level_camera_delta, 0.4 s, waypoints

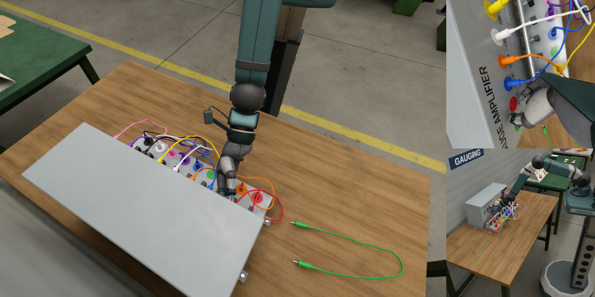R 3 460 163, -2 15 -99, -26 95 15, 19, tips 14 24 124, 15 72 125, 6 43 74. Camera 1447, -1 83 55, 100 1 0

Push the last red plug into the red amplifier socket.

R505502516503497503499t500500500i500498500m500500500
